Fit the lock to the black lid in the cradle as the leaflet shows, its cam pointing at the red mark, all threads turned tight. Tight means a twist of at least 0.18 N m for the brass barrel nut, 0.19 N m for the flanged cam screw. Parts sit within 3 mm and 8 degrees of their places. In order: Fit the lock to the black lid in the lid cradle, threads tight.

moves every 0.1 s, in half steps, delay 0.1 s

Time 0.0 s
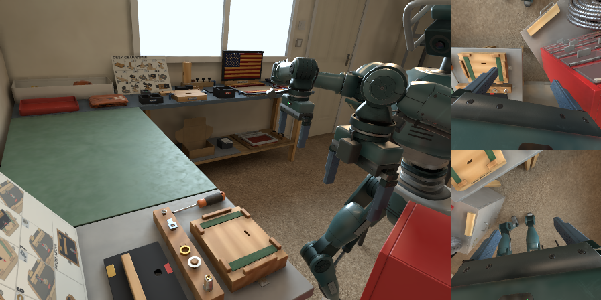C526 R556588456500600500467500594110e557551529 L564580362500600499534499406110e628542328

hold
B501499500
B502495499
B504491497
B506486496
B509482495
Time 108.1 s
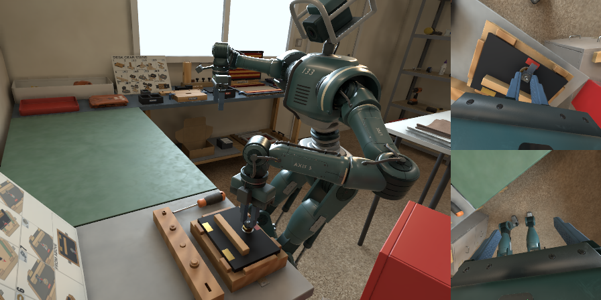C526 R496588535500600500479500598110e506551608 L524631401500600498589499454021e596577385

L500500502500380500500
L500500500500380500500
L500500498500380500500
L500500500500380500500
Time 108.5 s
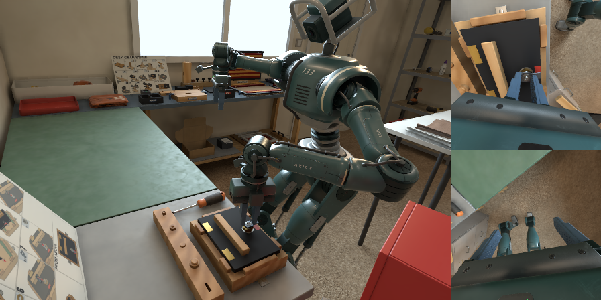C526 R496588535500600500479500598110e506551608 L524631402500600498591501541021e596580386

L500500500500388500480
L500500500500430500500
L502502500498474500500
L500500500
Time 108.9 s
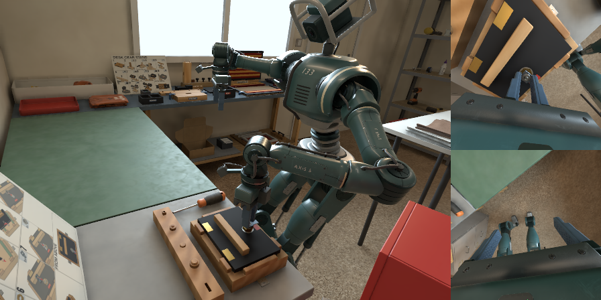C526 R496588535500600500479500598110e506551608 L524631402501600498548501587020e596582387

L500500500500500500500
hold
hold
hold
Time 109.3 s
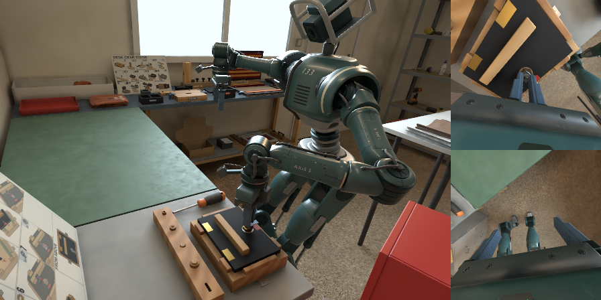C526 R496588535500600500479500598110e506551608 L524631402501600498548501588009e596582387

L500500500500508500500
L500500500500550500500
L500500500500594500500
L500500500500616500500
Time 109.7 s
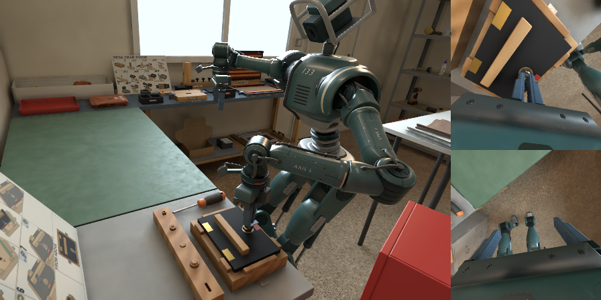C526 R496588535500600500479500598110e506551608 L524631402500600498569501573008e597581387

L498500500500620500500
L498500500500620500500
L498500500500620500500
L498500498500620498500
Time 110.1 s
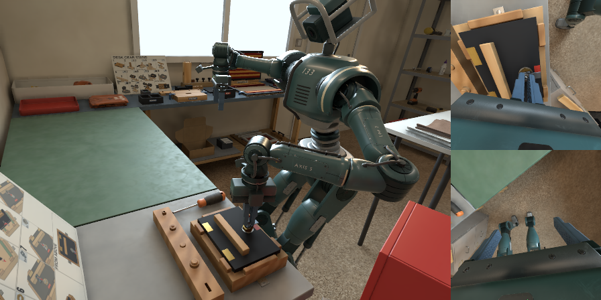C526 R496588535500600500479500598110e506551608 L524631402500600498600500493008e597578386

L498500498500622498500
L498500500500620500500
L498500500500620500500
L498500500500620500500
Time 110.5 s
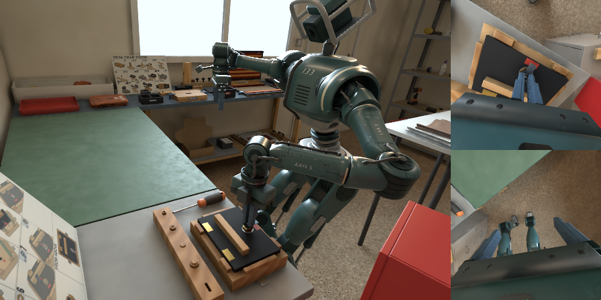C526 R496588535500600500479500598110e506551608 L524631402501600498557498418008e596576385

L498500500500620500500
L498500500500620500500
L498500500502620500500
L498500500500620500500
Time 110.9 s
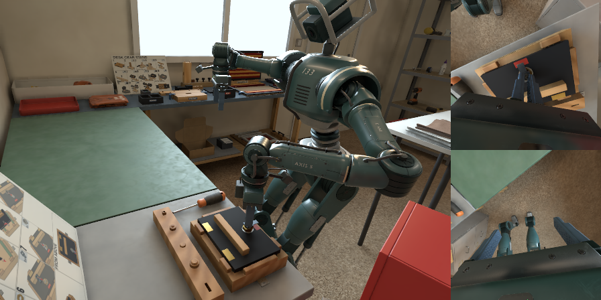C526 R496588535500600500479500598110e506551608 L524631402500600498471498404008e596575385

L498500500500620500500
L498500500500620500500
L498500500500620500500
L498500500500620500500
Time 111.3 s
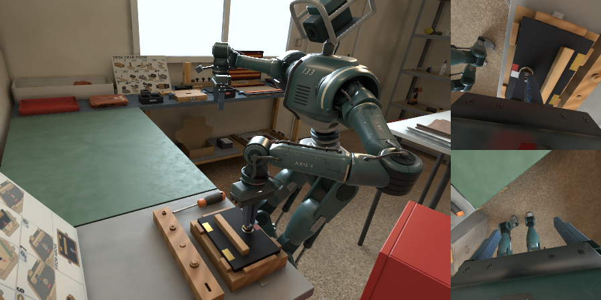C526 R496588535500600500479500598110e506551608 L524631402500600498407499463008e596573384

L498500500500620498500
L498500500500620498500
L498500500500620500500
L498500500500620500500
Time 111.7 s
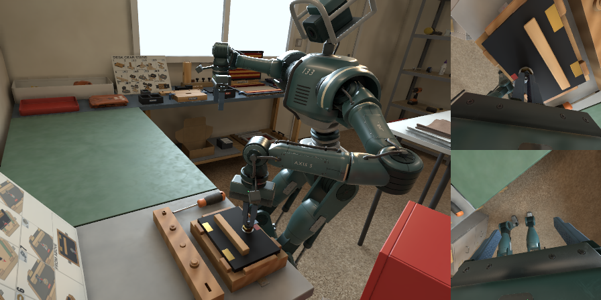C526 R496588535500600500479500598110e506551608 L524631402501600498413502549008e596573384

L498500500502620500500
L498500500502620500500
L498500500500612500500
L498500500500570500500
